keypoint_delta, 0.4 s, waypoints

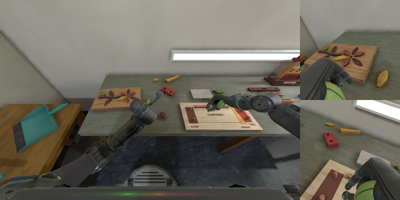R 335 462 339, -38 93 -2, -4 1 100, 0, tips 15 38 124, 16 56 126, 7 43 74, -10 40 66, -21 39 60. L -46 483 365, 18 91 38, 74 13 -66, 23, tips 14 -20 124, 16 -72 127, 6 -44 74, -10 -39 64, -21 -38 58. Base. Head 0 49. Camera 1328, 0 75 66, 100 0 0

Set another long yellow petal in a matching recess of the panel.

R500500500t500500501i499500501m500500501r500500500l500500500 L535516568485497523457504490t501501500i499497498m500500499r500499502l500500501 B500500500 E500500
